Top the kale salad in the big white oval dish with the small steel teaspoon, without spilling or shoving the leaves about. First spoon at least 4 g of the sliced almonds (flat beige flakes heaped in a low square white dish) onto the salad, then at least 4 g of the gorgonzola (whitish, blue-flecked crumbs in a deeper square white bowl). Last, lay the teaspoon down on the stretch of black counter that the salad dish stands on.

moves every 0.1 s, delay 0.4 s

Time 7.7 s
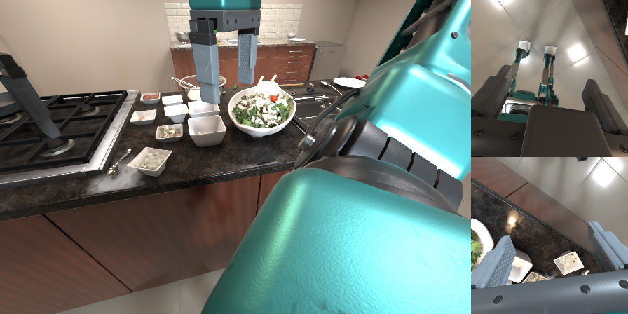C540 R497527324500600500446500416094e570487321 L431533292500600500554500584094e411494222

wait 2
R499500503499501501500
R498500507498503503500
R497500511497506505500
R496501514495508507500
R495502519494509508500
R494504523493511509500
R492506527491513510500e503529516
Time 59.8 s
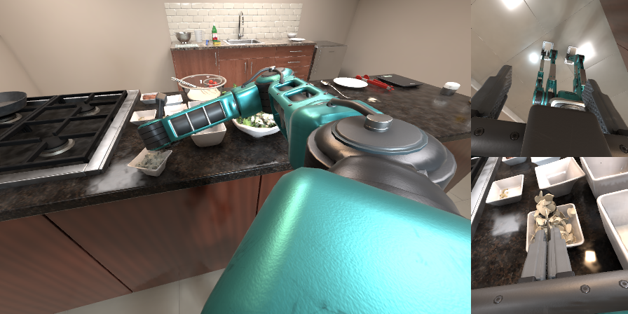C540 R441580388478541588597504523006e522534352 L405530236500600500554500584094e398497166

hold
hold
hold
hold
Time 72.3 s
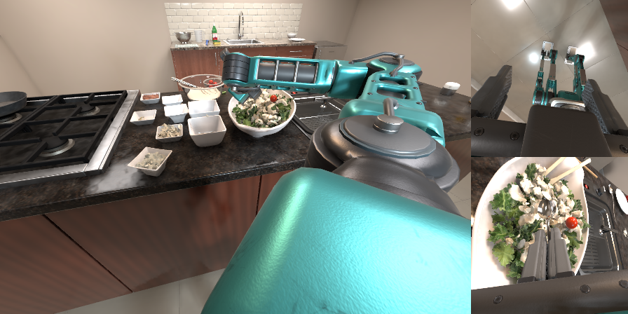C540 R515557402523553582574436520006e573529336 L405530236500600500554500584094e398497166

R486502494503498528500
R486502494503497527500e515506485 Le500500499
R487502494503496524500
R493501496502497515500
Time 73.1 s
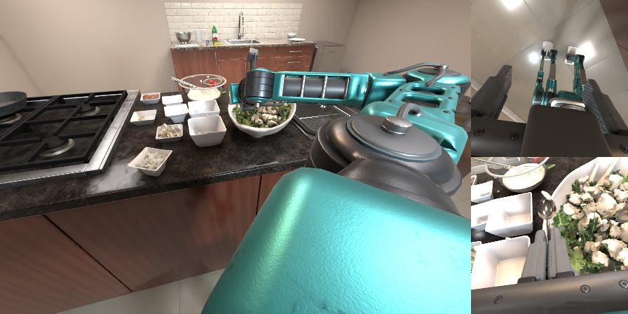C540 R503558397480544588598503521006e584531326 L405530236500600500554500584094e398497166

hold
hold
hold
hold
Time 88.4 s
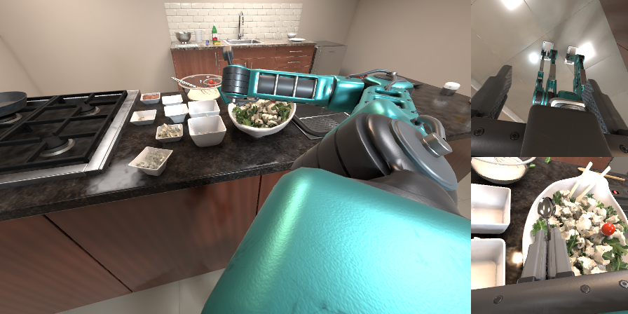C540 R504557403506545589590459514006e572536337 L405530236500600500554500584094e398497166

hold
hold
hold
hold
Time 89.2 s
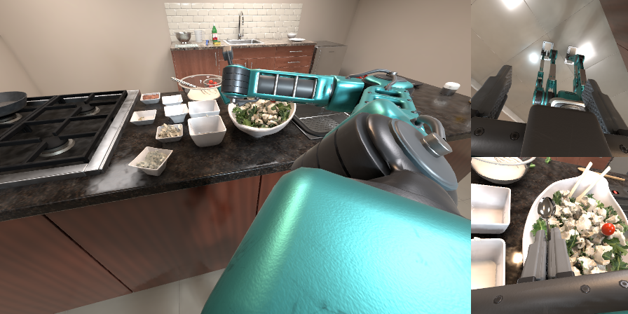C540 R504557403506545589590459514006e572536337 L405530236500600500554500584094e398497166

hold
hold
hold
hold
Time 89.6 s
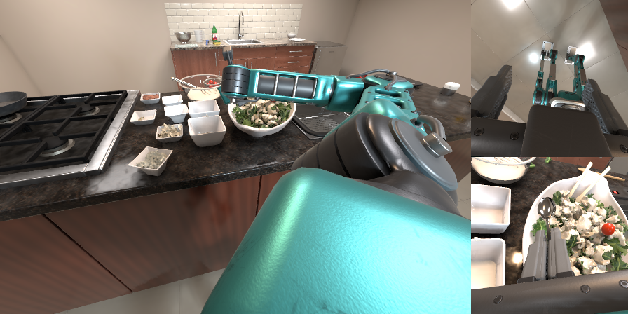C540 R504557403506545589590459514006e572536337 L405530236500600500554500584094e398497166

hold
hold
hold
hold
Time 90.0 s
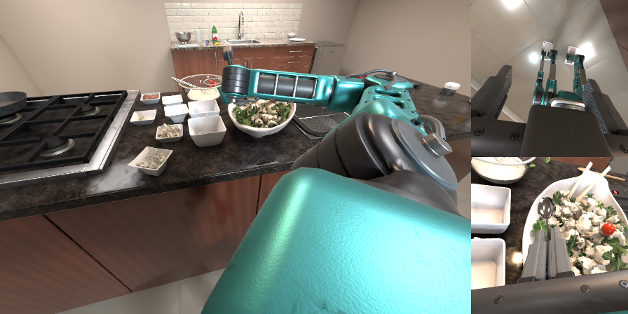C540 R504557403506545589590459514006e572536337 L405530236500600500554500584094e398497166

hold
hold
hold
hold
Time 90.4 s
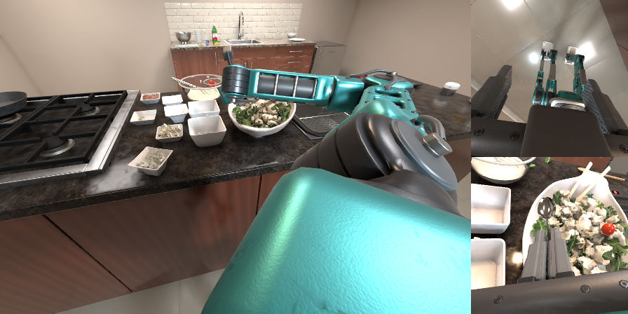C540 R504557403506545589590459514006e572536337 L405530236500600500554500584094e398497166

hold
hold
hold
hold
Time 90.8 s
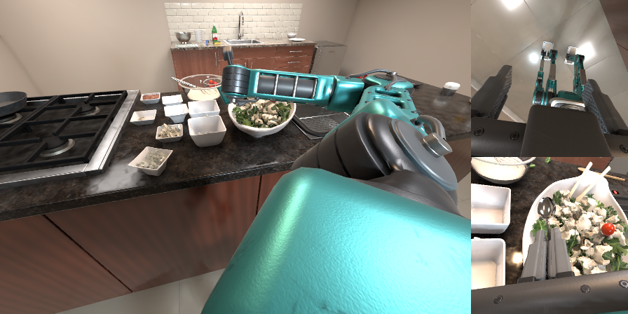C540 R504557403506545589590459514006e572536337 L405530236500600500554500584094e398497166

hold
hold
hold
hold
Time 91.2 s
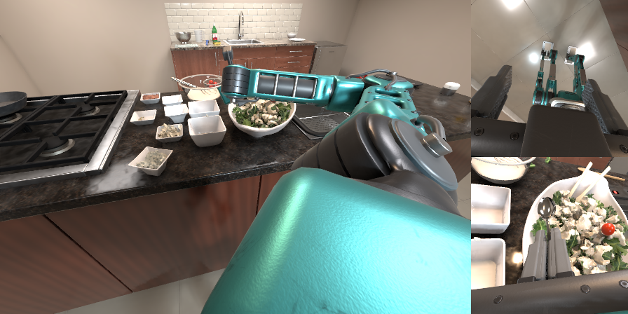C540 R504557403506545589590459514006e572536337 L405530236500600500554500584094e398497166

hold
hold
hold
hold
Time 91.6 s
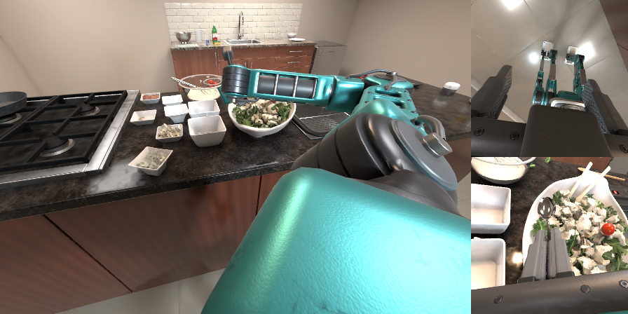C540 R504557403506545589590459514006e572536337 L405530236500600500554500584094e398497166

hold
hold
hold
hold
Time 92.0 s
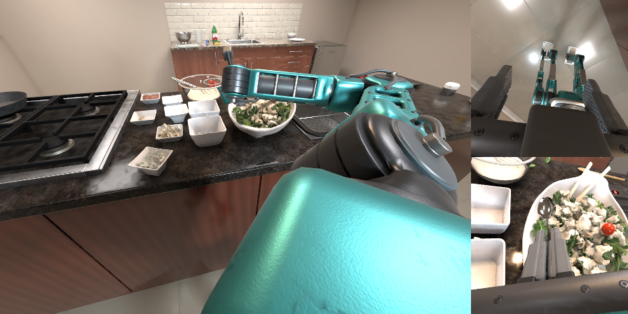C540 R504557403506545589590459514006e572536337 L405530236500600500554500584094e398497166

hold
hold
hold
hold
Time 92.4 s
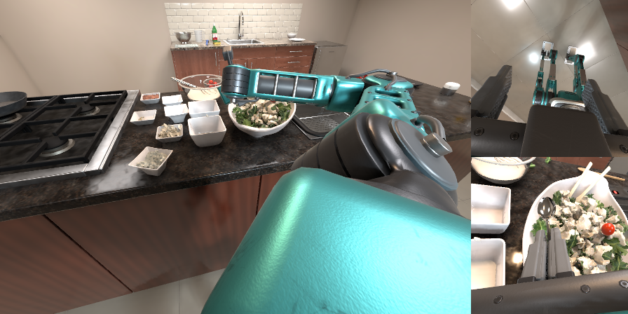C540 R504557403506545589590459514006e572536337 L405530236500600500554500584094e398497166

hold
hold
hold
hold
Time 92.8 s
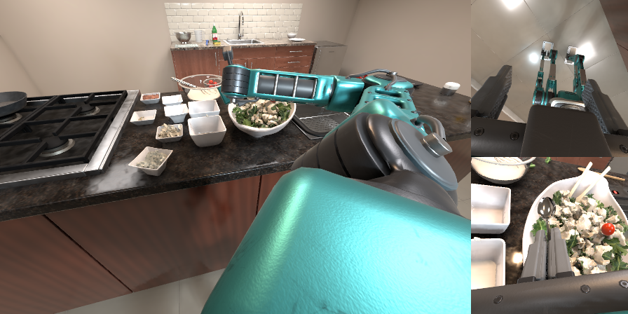C540 R504557403506545589590459514006e572536337 L405530236500600500554500584094e398497166

hold
hold
hold
hold
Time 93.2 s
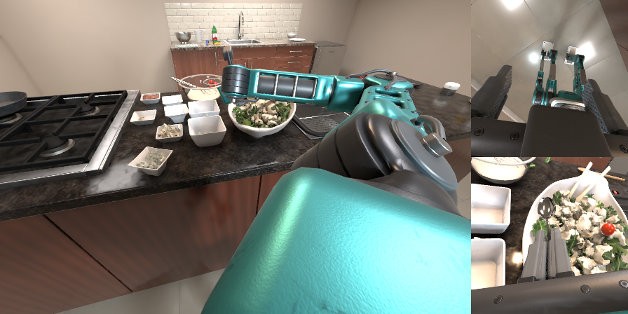C540 R504557403506545589590459514006e572536337 L405530236500600500554500584094e398497166

R496499495499499498500
R490498489497497496500
R484497481495496493500
R479498475494495491500
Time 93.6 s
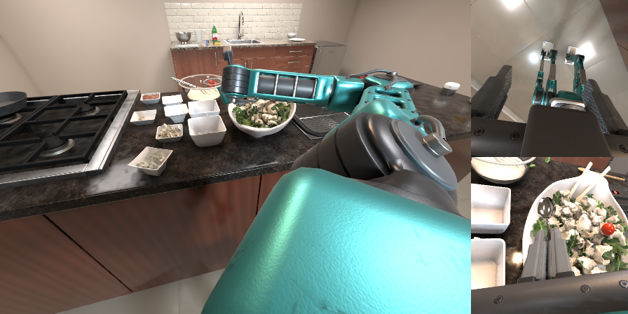C540 R504557403506545589590459514006e572536337 L405530236500600500554500584094e398497166

R473503469492493489500
R468508465490491486500
R465510462490490485500
R463511460490489484500e457474516
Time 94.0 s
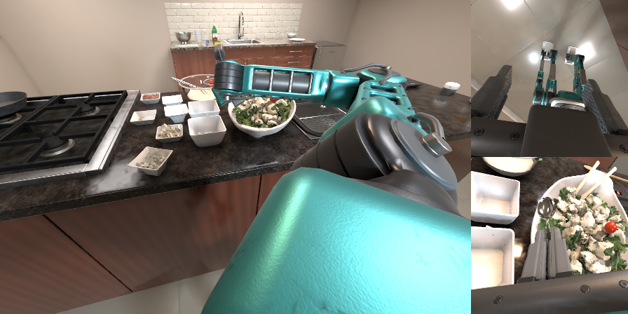C540 R497556396505550586585452522006e567533340 L405530236500600500554500584094e398497166

R462512459490488483500e452471513
R462512461490487484500e448474508
R462512462491487484500e449479505
R463512464492486485500e449483501
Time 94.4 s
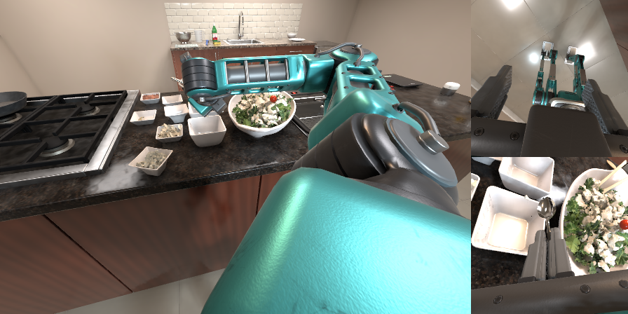C540 R482561379506562579568440542006e551524348 L405530236500600500554500584094e398497166

R466511467493487487500
R470509471493489488500
R473507475494489489500
R476506478495490491500
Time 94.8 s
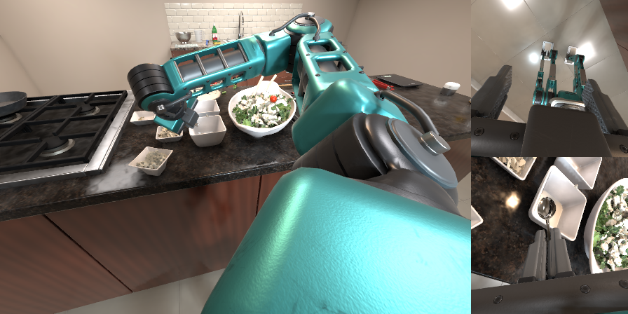C540 R465566363507570571541433562006e528513351 L405530236500600500554500584094e398497166

R481505483497492493500
R486503488498495495500
R493502494499497498500
hold
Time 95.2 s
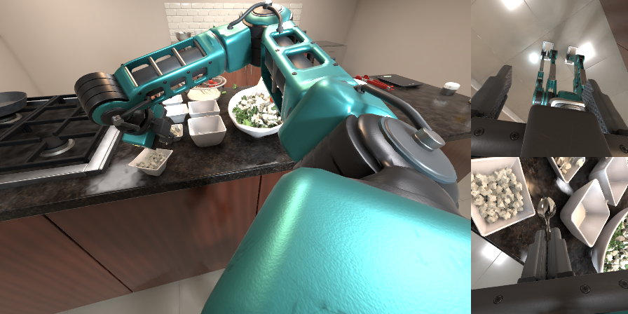C540 R452569352508576565519435573006e511511349 L405530236500600500554500584094e398497166

hold
hold
hold
R500500500
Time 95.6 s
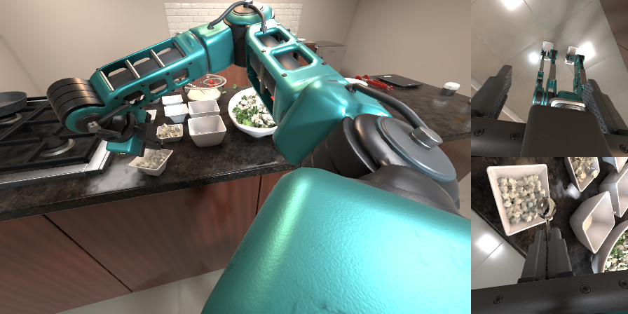C540 R448571348508576564512435575006e507511348 L405530236500600500554500584094e398497166

R499505499
R497511498499501500500
R496514498
R496514498499501501500
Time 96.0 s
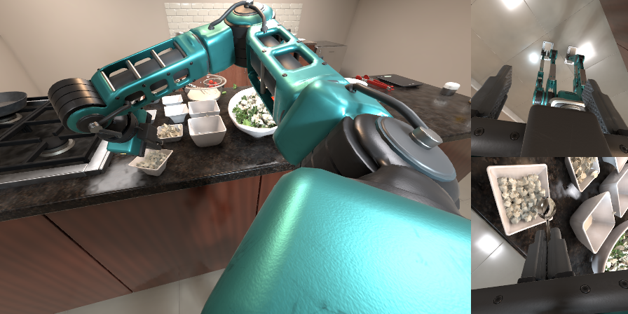C540 R449571349508576564512435575006e507511348 L405530236500600500554500584094e398497166

R496514497499502503500
R496514497498504504500e495503499
R494511497496507507500
R494507497495510510500
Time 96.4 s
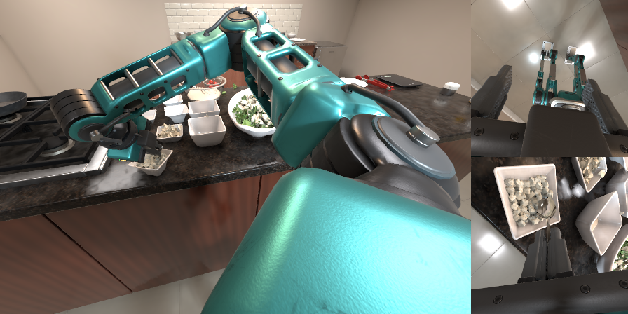C540 R447576348509577563514436576006e504513348 L405530236500600500554500584094e398497166

R495505497495511512500
R495503497495511513500
R495501497494511513500
R497501498495511513500
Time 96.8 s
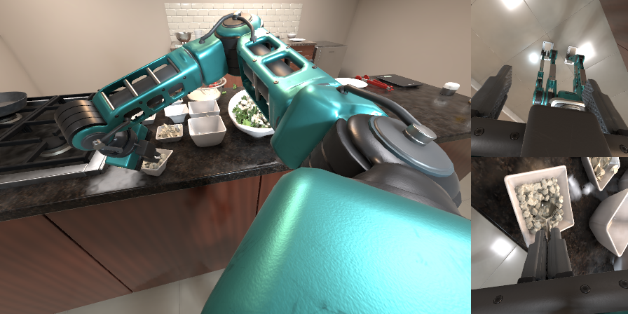C540 R445581346506581559528442576006e503515348 L405530236500600500554500584094e398497166

R498501498495510514500
R498501498496510514500
R498500498496510514500
R498500498496510515500
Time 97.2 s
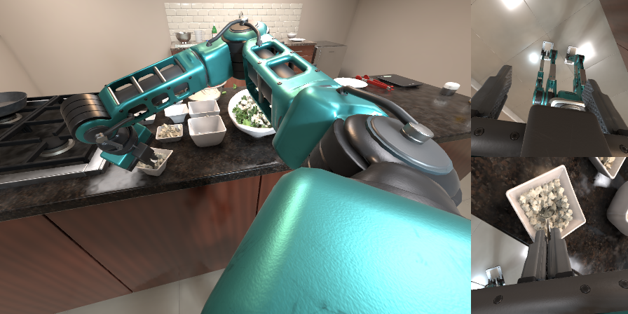C540 R443581345499585553552455573006e507517349 L405530236500600500554500584094e398497166

R499501498497509515500
R500501498498508516500
R500501498499508516500
R501501498500508516500
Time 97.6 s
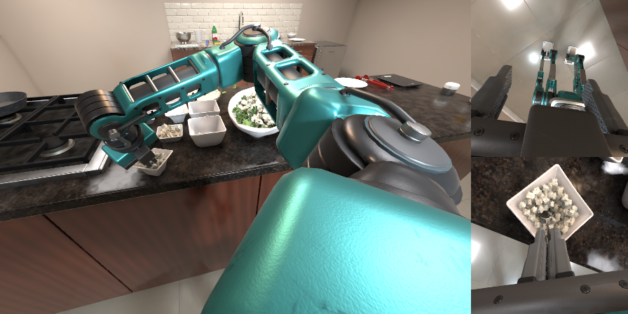C540 R442582345488587549571473565006e513519351 L405530236500600500554500584094e398497166

R501501498502507516500
R502500498505505516500
R502499498507503515500e507504501
R503498498509502512500
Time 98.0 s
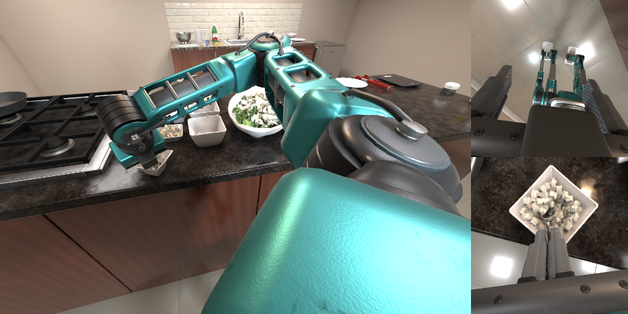C540 R442582344473582550583493556006e519523352 L405530236500600500554500584094e398497166

R502496498510501510500
R502496498511500509500
R503496500513500507500
R504496500514500506500e489503499
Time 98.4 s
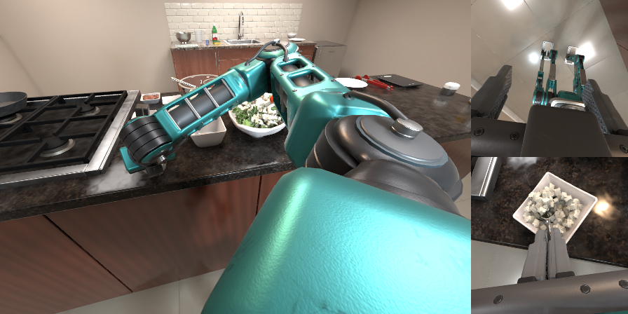C540 R443582343460569560586506551006e522526352 L405531236500600500554500584094e398497166

R504497498514500504500e476485496
R504496500514500502500e465466491
R503496502509500501500e474470491
R502498502503501500500e490487496
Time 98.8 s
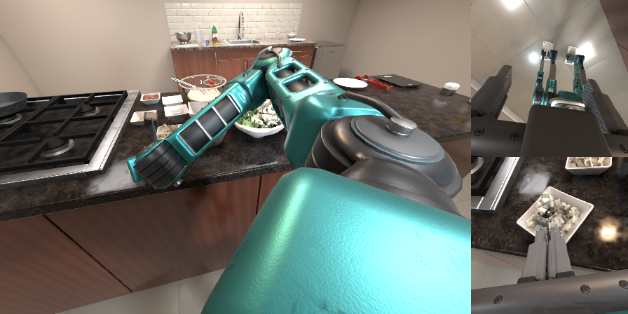C540 R444580342453552571585506552006e519528352 L405531236500600500554500584094e398497166

Re496498498
hold
hold
hold
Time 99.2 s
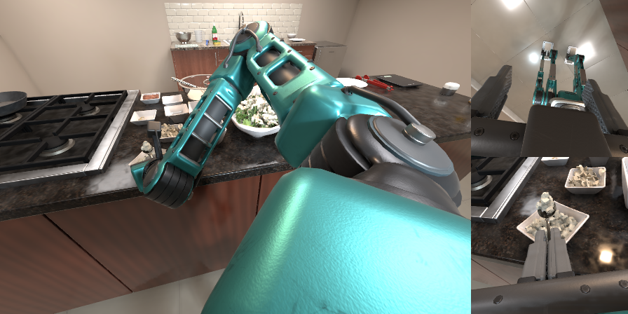C540 R446578342452541578585500553006e510517350 L405530236500600500554500584094e398497166

hold
R504498503500501500500
R508495506500503500500
R513492510500506500500
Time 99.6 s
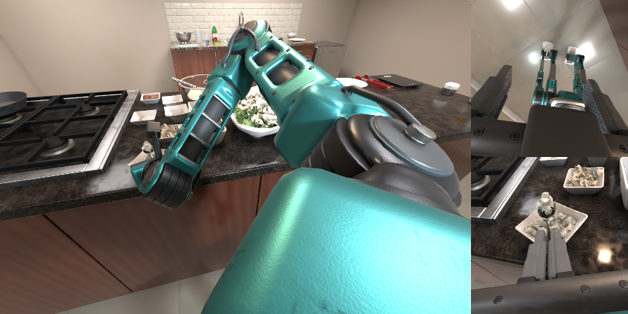C540 R446579342452541578585500552006e509517350 L405530236500600500554500584094e398497166

R517490514501509500500
R522488518501511500500
R526487521500512500500e525496502
R530486525500514500500e528496501
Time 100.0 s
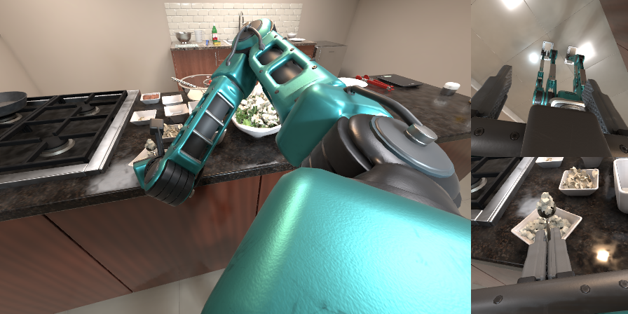C540 R449577345456541580588500548006e513517350 L405530236500600500554500584094e398497166

R533485528501516500500e531499501
R533486529501516500500e534502501
R533486530500516500500e533504498
R533487530500516500500e533510497
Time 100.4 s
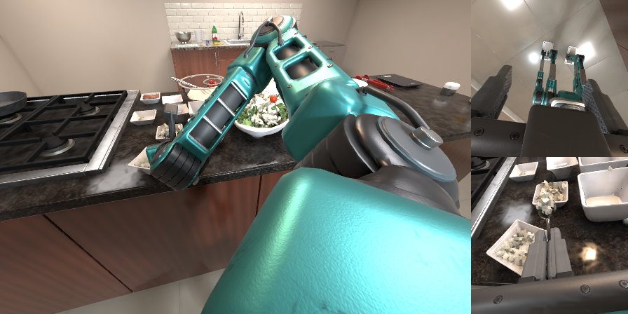C540 R460571354471541587595500532006e524515351 L405530236500600500554500584094e398497166

R533488531501516500500e534515497
R533490532501516500500e531515496
R533492532501517500500e527515496
R532494533501517500500
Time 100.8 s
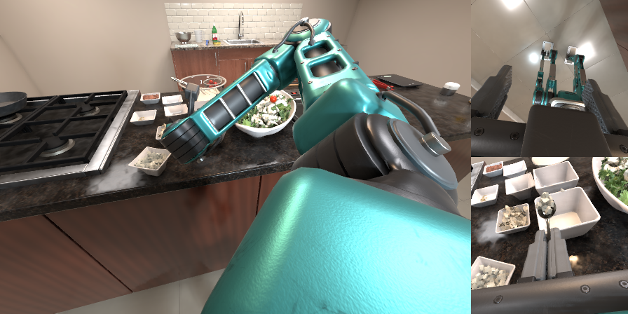C540 R475565366493541591600500508006e539518350 L405530236500600500554500584094e398497166

R532496533501516500500
R532497533500515500500
R533498534500515500500
R533500535501516500500
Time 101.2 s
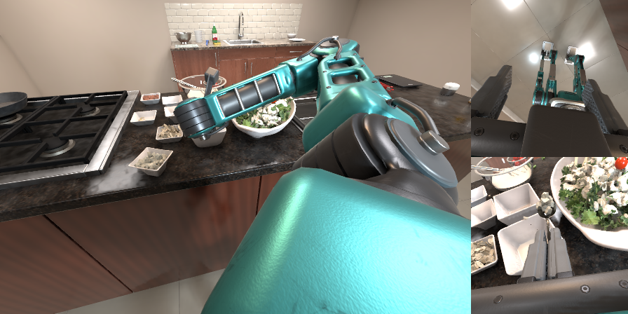C540 R490562381516540590598500482006e551525348 L405531236500600500554500584094e398498166

R532501535501516500500
R529501532500514500500
R526501528498512498500
R519500522492509493500
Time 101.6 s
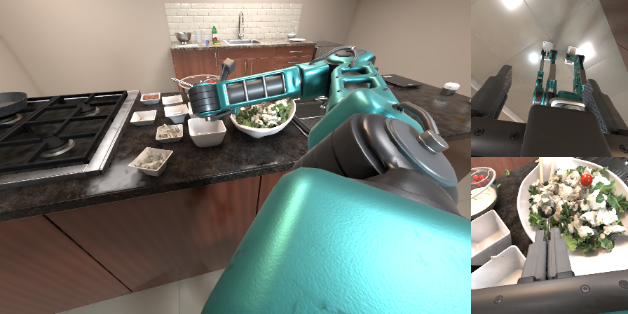C540 R505561395538540584591500459006e557528346 L405531236500600500554500584094e398498166

R512499516485507489500
R505498509479504486500
R501497503476501484500
R499497501476498484500
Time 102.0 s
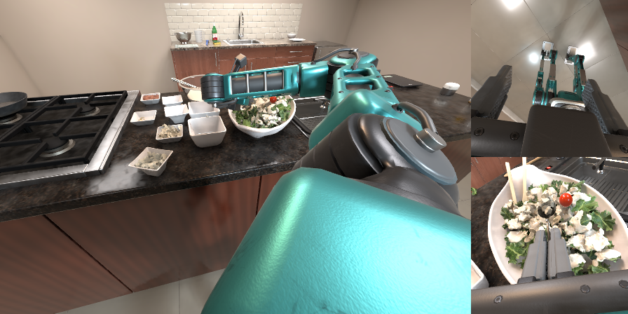C540 R517562408554542573582493443006e556528346 L405531236500600500554500584094e398498166

R499497501476497483500
R499498501476496483500
R499498501476495483500
R499497501477493483500e481491502
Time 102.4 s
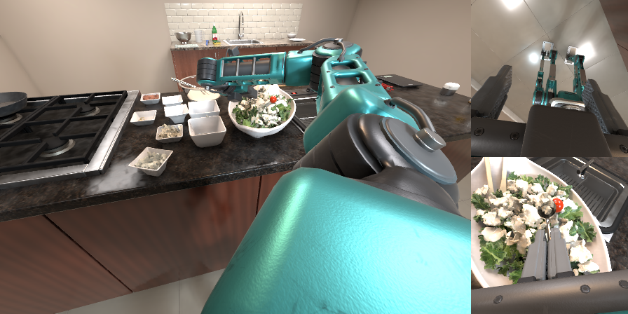C540 R518561410567550555575456450006e548524349 L405531236500600500554500584094e398498166

R500496501477492483500
R500496502477492484500
R500498502477492484500
R500498502480491486500
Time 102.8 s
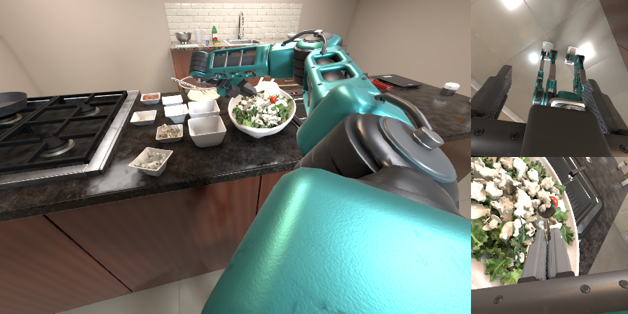C540 R518559411576550542562425477006e539520351 L405530236500600500554500584094e398497166

R500498501484492489500
R500498500491496494500
R500500500497499498500
hold
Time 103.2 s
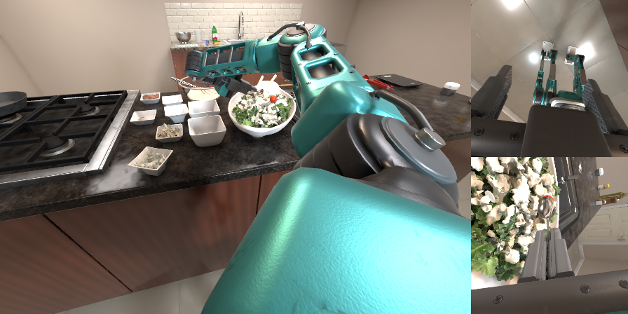C540 R518558412582545535543411513006e532518351 L405530236500600500554500584094e398497166

hold
hold
hold
hold
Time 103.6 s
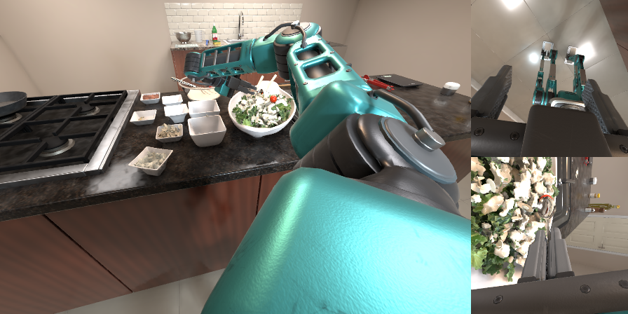C540 R518558412583544535538410522006e531518351 L405530236500600500554500584094e398497166

hold
hold
hold
hold
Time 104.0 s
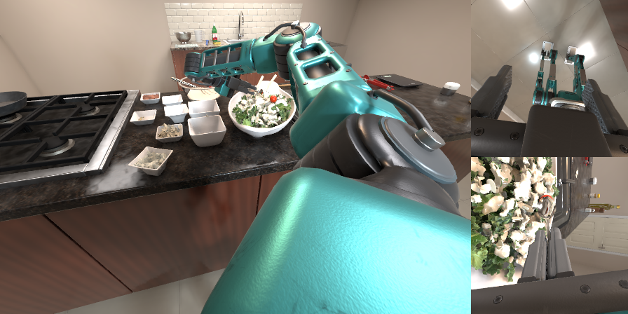C540 R518558412583544535538410522006e531518351 L405530236500600500554500584094e398497166

hold
hold
hold
hold
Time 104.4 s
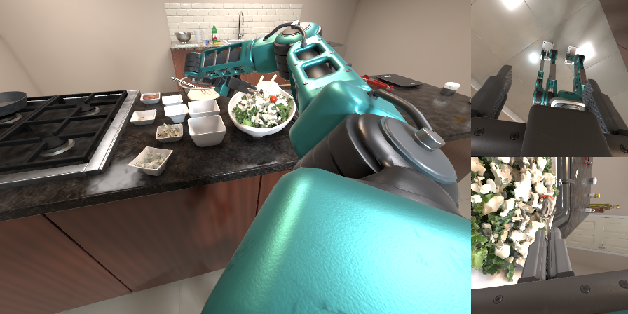C540 R518558412583544535538410522006e531518351 L405530236500600500554500584094e398497166

hold
hold
hold
hold
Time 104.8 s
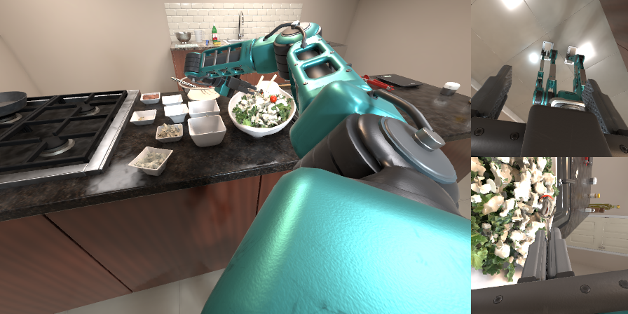C540 R518558412583544535538410522006e531518351 L405530236500600500554500584094e398497166

hold
hold
hold
hold
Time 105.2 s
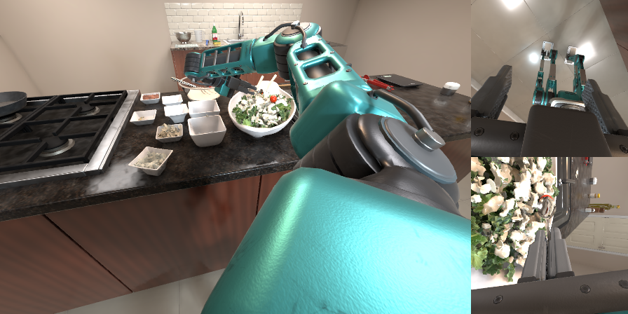C540 R518558412583544535538410522006e531518351 L405530236500600500554500584094e398497166

hold
hold
hold
hold
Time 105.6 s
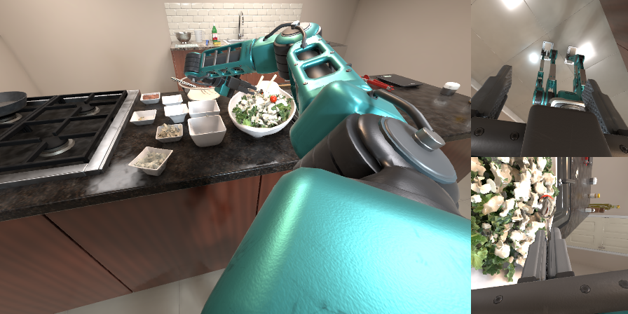C540 R518558412583544535538410522006e531518351 L405530236500600500554500584094e398497166

hold
hold
hold
hold
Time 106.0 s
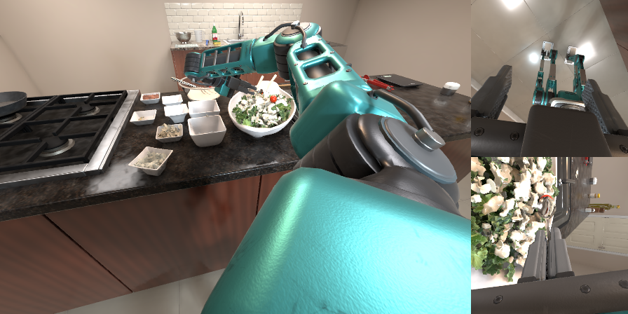C540 R518558412583544535538410522006e531518351 L405530236500600500554500584094e398497166

hold
hold
hold
hold
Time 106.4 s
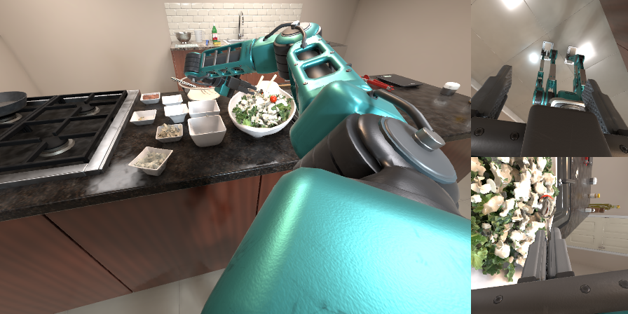C540 R518558412583544535538410522006e531518351 L405530236500600500554500584094e398497166

hold
hold
hold
hold
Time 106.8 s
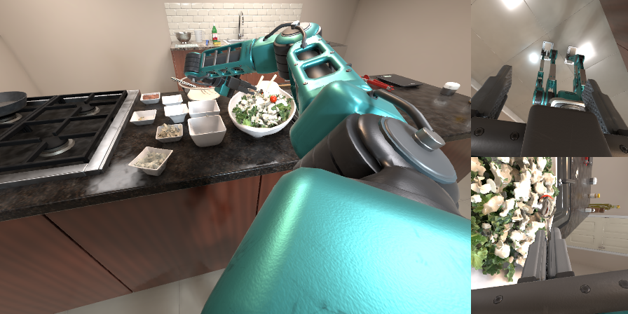C540 R518558412583544535538410522006e531518351 L405530236500600500554500584094e398497166

hold
hold
hold
hold
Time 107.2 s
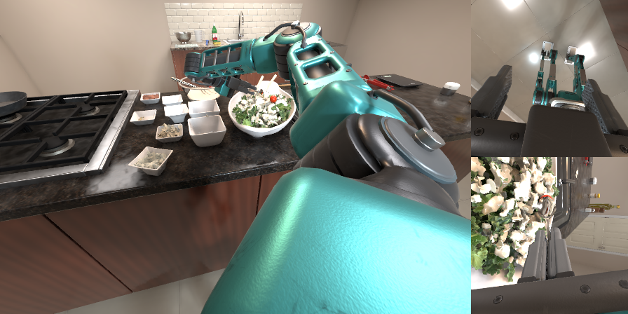C540 R518558412583544535538410522006e531518351 L405530236500600500554500584094e398497166

hold
hold
hold
hold
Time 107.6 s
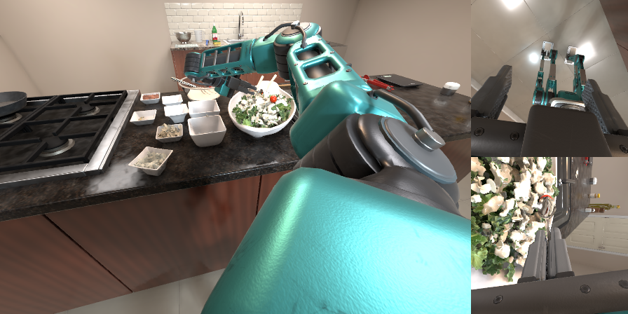C540 R518558412583544535538410522006e531518351 L405530236500600500554500584094e398497166

hold
hold
hold
hold
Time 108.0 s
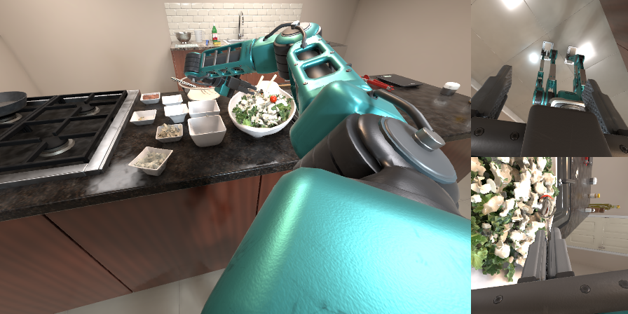C540 R518558412583544535538410522006e531518351 L405530236500600500554500584094e398497166

hold
hold
hold
hold
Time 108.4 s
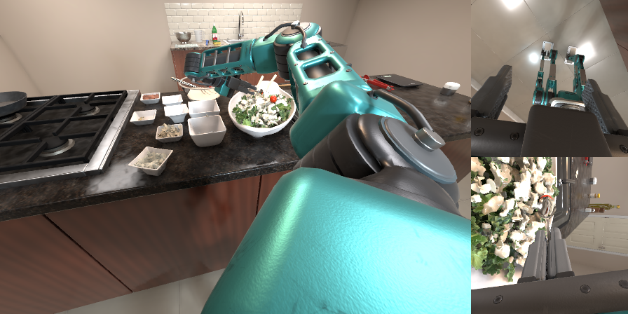C540 R518558412583544535538410522006e531518351 L405530236500600500554500584094e398497166

hold
hold
hold
hold
